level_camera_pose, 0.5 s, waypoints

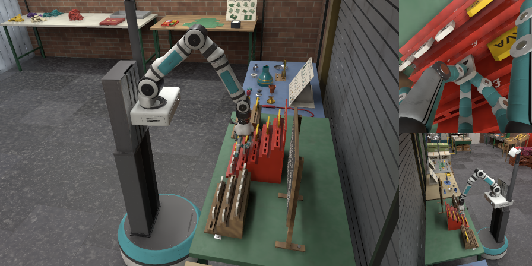R 201 1021 1465, 6 100 -2, 97 -6 -22, 5, tips 0 -10 147, 99 -32 141, 7 9 146, -6 9 147, -97 -32 142. Base. Camera 1144, -2 54 84, 100 5 0
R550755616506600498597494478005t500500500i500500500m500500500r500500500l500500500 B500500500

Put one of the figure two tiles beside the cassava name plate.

R550757616506600498597494478007t500499500i501500500m500501500r500501500
